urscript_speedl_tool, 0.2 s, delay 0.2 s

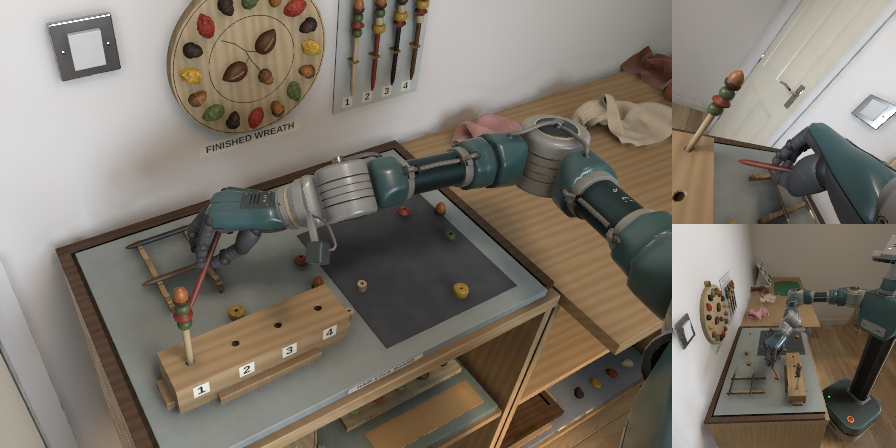R -144 649 640, -47 88 3, -88 -47 3, 2, tips 15 37 125, 25 54 127, 6 54 125, -10 43 56, -22 42 51. Base. Camera 785, 3 67 74, 100 -5 0

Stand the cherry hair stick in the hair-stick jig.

speedl(in_tool([0.035, 0.002, -0.034, -0.07, -0.25, -0.60]), a=5)
rq_move(255)
set_thumb([0.000, 0.000, 0.000])
set_index([0.000, 0.000, 0.000])
set_middle([0.000, 0.000, 0.000])
set_ring([0.000, 0.000, 0.000])
set_little([0.000, 0.000, 0.000])
set_base([0.000, 0.000, 0.00])
